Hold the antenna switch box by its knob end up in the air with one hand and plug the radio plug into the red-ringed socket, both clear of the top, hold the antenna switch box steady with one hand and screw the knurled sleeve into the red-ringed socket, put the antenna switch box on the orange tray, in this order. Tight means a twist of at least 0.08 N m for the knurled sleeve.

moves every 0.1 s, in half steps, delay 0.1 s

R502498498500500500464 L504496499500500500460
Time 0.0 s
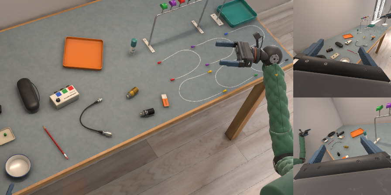C555 R627834536400507501503521598110e725922461 L436824387520507598592534479110e501909288

R492500498498504500500 L506498501500502500460
R478502496494508497500 L509500506500504502460
R454506493489516496500 L514504513498506502460
R434510491483524493500e475506503 L517506516496506501474
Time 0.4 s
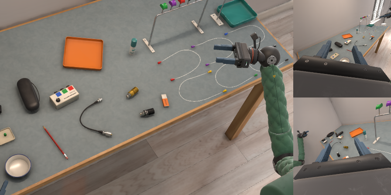C555 R623834536401509505507524597074e725922461 L437824388522508597591535477055e501909288

R415516488480530490500e460506507 L522510521495508503500
R405516484476532489500e443506511 L526512523495512503500
R401518483474534489500e424508514 L529514530493514503500
R401518485476536487500e406508514 L532516533493516503500
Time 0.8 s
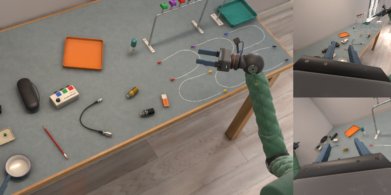C555 R604838533405519524530538588074e717923462 L442827393529511595588535469040e500909289

R401518485476536487500e389506513 L538520536493518505500
R403518483474536487500e380504509 L538522536493518505500
R402518481474536487500 L537520538493518505500
R404518481476536489500 L538518536491518504500
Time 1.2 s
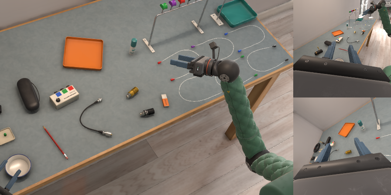C555 R582843529417534543555549568074e695924465 L449833401541517590582535456040e498908292

R406518482476534489500 L538520536491518504500
R404518479474534487500e399466525 L540520536493518505500
R405516477476534487500e472422592 L538518536493516503500
R410516481476534487500e509386632 L538518536493516503500
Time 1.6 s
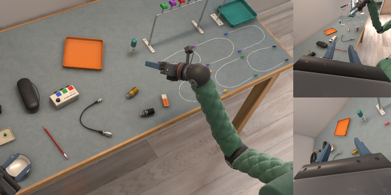C555 R560848525433550555574553542074e670921466 L456838409551524582575535443040e495906295

R418520484476534487500e489378620 L538518536493516505500
R414520481476532489500e446394581 L536518534493518505500
R407518476474532489500e416402557 L534522533491518504500
R401516473474534489500e402400544 L534520535491518504500
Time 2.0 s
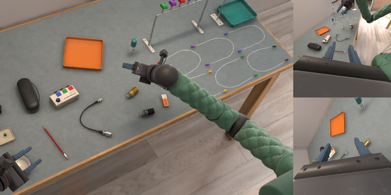C555 R540852521453565560586550512074e666897490 L463843417561530574566533432040e493904300

R403516473474534487500e398398533 L536520535493518505500
R407516474474534487500e396398523 L538520536493518503500
R409516474474532489500e394400510 L538520536493518503500
R407516474474534489500e392398499 L538518536493518505500
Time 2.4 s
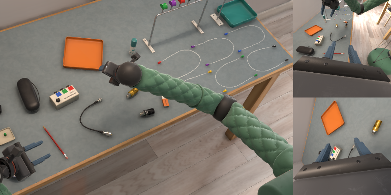C555 R519857515476580555589541480074e645875497 L470848425570535563555530422040e491903306

R406514472474534489500e389398487 L536518535491516504500
R404514471474534489500e385398474 L534518533491516504500
R402514471473534491500e383398461 L533518531493516505500e491490537
R402514469473534491500e378396446 L529516528495514505500e482476521
